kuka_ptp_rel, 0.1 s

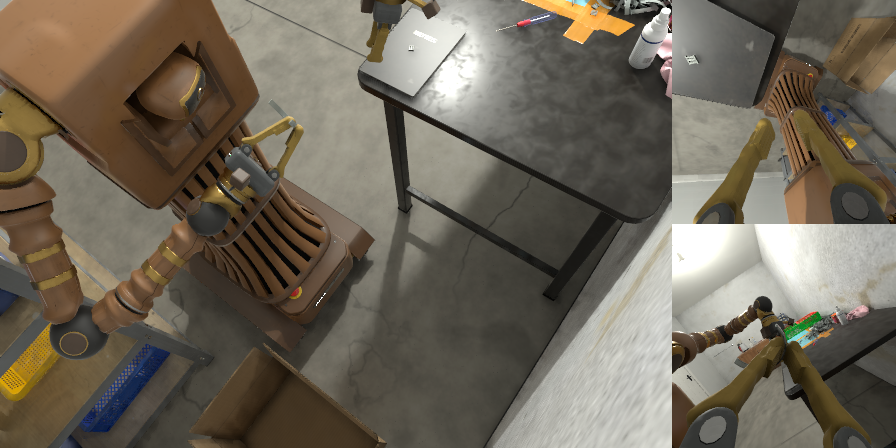R joints 37 36 109 129 119 -4 -24, 328 80 974, 22 95 23, 69 2 -73, 2. L joints 124 89 54 126 -72 -84 -107, 298 347 890, -15 -29 -95, 62 -77 14, 26. Torso joints 333. Camera 791 -197 1681, -37 23 -90, 78 60 -17

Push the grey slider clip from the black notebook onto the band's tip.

R: PTP_REL {A1 0.01, A2 -0.17, A3 1.63, A4 -0.79, A5 0.26, A6 3.64, A7 -2.63}
R: GRIP(0.4)
L: PTP_REL {A1 -0.63, A2 1.52, A3 -0.69, A4 -1.64, A5 -3.13, A6 -0.67, A7 -3.96}
